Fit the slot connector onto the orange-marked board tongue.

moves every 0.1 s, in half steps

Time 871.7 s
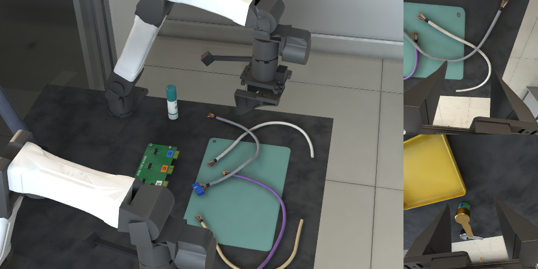C542 R461751418497600502536499593075 L515752556498600500536500593075

hold
L493500490501494499500
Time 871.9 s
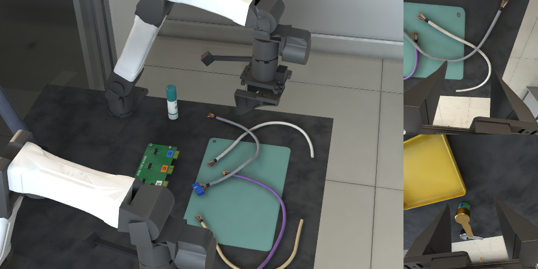C542 R461751418497600502536499593075 L515752555498600500536500593075

L484500476501488496496
L470504456500478494500
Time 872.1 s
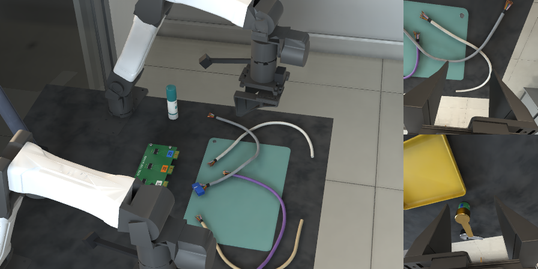C542 R461751418497600502536499593075 L513752553499600501532500595071

L458504440500470492500
L451506433501464490500
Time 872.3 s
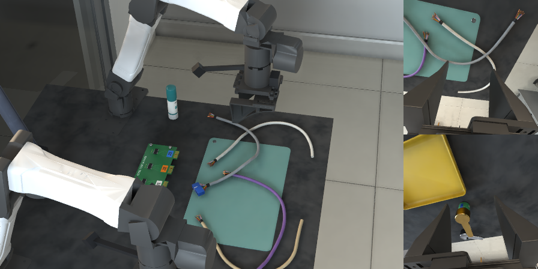C542 R461751418497600502536499593075 L509753548501600501523499597071

L451506430501460490495
L453510431501460490500
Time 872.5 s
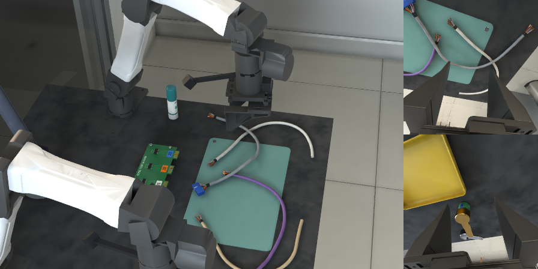C542 R461751418497600502536499593075 L505754541504600501511498599066

L454512430500460489500
L454516430500460489500
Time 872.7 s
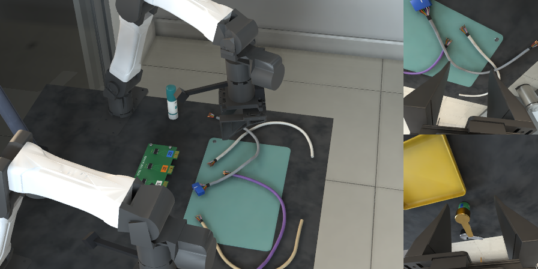C542 R461751418497600502536499593075 L501755535507600502499498600066

L454518430501460490496
L455524431501460490500
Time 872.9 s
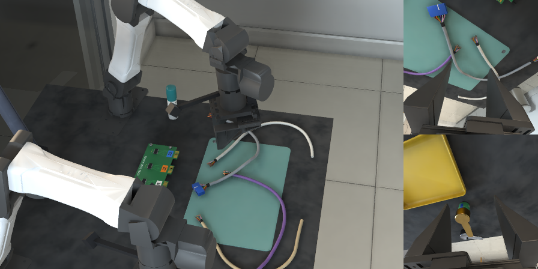C542 R461751418497600502536499593075 L497757529509600503487498599062

L454528433503460491500
L454534433503460491500
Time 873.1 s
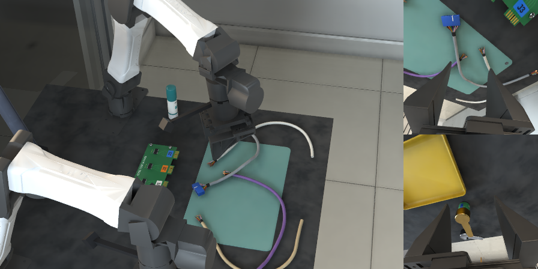C542 R461751418497600502536499593075 L493759523511599505475498597062

L454538435503460491496
L458546442501462493500
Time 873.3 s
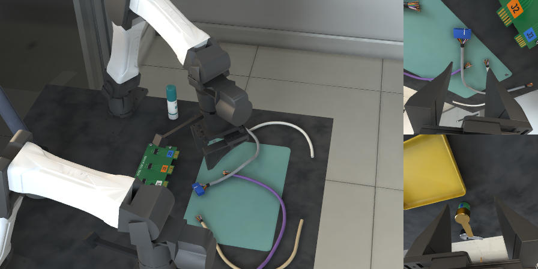C542 R461751418497600502536499593075 L490762518513599507464499593058

L466550452501468493500
L476546468501478496500
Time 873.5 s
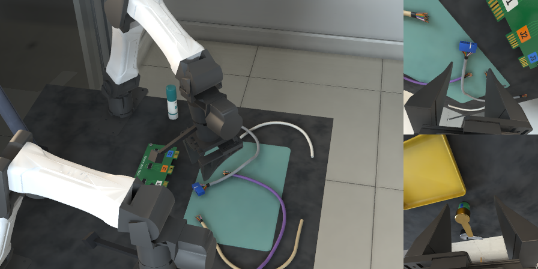C542 R461751418497600502536499593075 L487766514515599508455499589058

L486538480
L491528492501494499500
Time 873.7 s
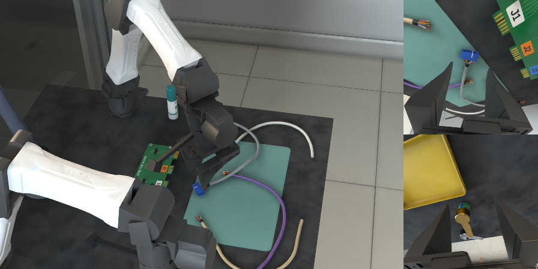C542 R461751418497600502536499593075 L486769512515599508452500588058

L497518497501498499497
hold
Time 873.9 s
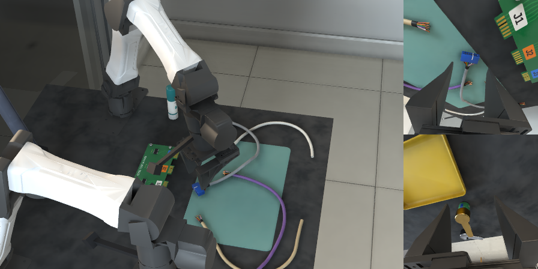C542 R461751418497600502536499593075 L486770512515599508452500588055

hold
hold
hold
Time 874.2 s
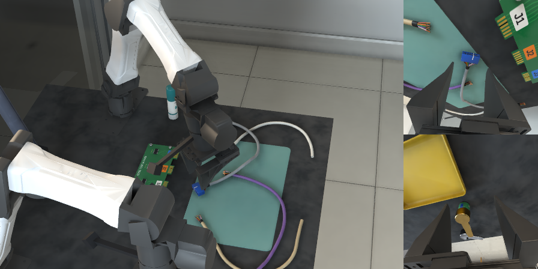C542 R461751418497600502536499593075 L486770512515599508452500588055

L500512503501500501491
L501520504
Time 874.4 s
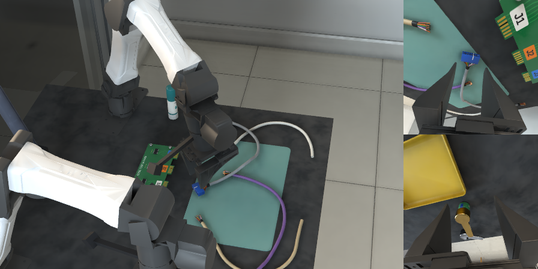C542 R461751418497600502536499593075 L486770512515599508452500588046

L501528501501502501500
L501532501
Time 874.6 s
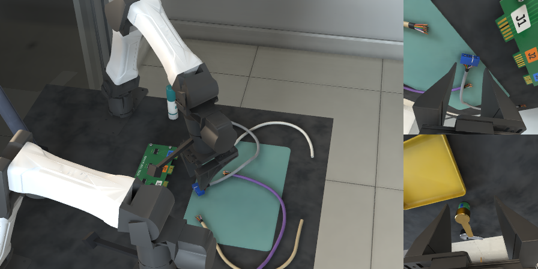C542 R461751418497600502536499593075 L486772512515599508452500588046

L501532501500502503500
L500530503
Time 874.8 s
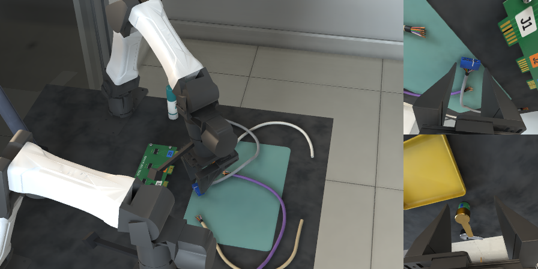C542 R461751418497600502536499593075 L486775512514599508453500588046

L500522503
L499516501
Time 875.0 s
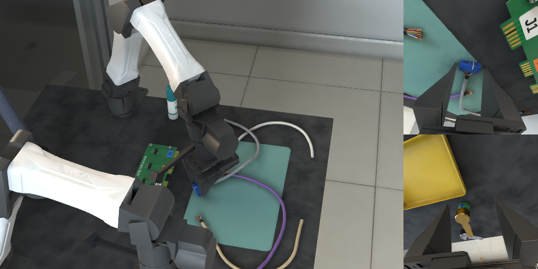C542 R461751418497600502536499593075 L486776512514599508453499588046

hold
L501508501
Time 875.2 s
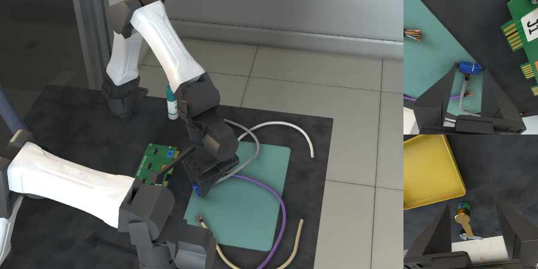C542 R461751418497600502536499593075 L486777512514599508453500588046

hold
hold
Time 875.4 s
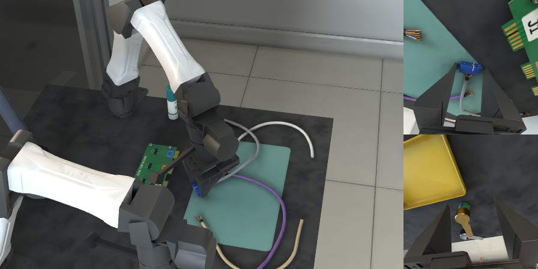C542 R461751418497600502536499593075 L486777512514599508453500588046

L499506501501500501460
L499506501501500501460
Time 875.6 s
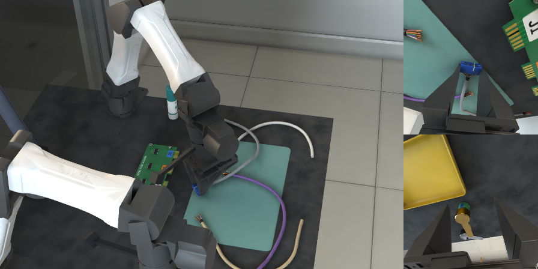C542 R461751418497600502536499593075 L486777512514599508453500588031

L499508504501500501468
L499508504
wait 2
L499494501500510500500
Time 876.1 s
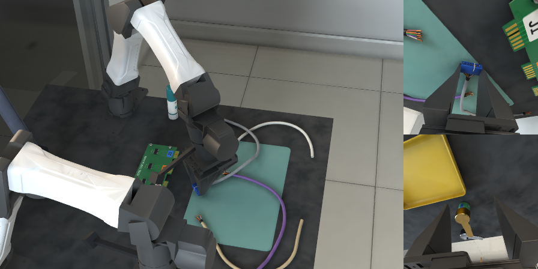C542 R461751418497600502536499593075 L486777512514599508453500588031

L500480500499518499500
L500470500497530497500
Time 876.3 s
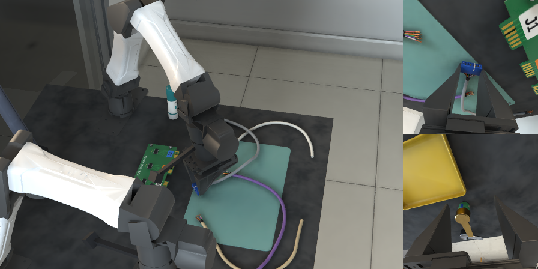C542 R461751418497600502536499593075 L486776512515599507457500590031

L497464500497538497500
L492468506497542497500
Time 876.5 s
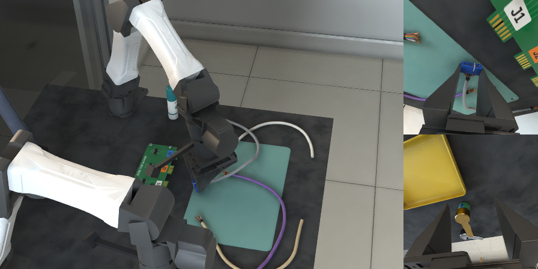C542 R461751418497600502536499593075 L486774512516599506466500594031

L486474511496544499500
L479482516496544499500
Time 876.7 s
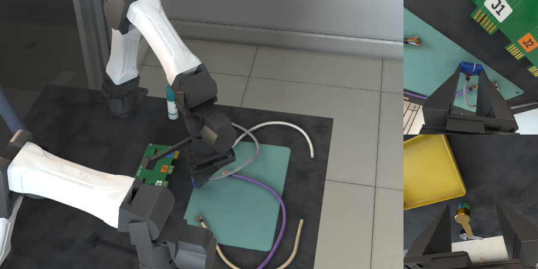C542 R461751418497600502536499593075 L485772513517599503479501598031

L476488519499544499500
L475492520499544499500
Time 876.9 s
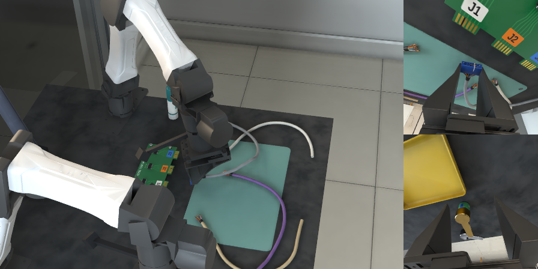C542 R461751418497600502536499593075 L483771515517599500492501600031

L476494519499544499500
L475496514499542499500
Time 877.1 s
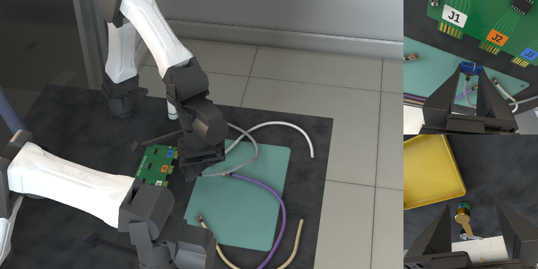C542 R461751418497600502536499593075 L481771516517598498501501600031

L476496510499536499500
L480498506497526500500
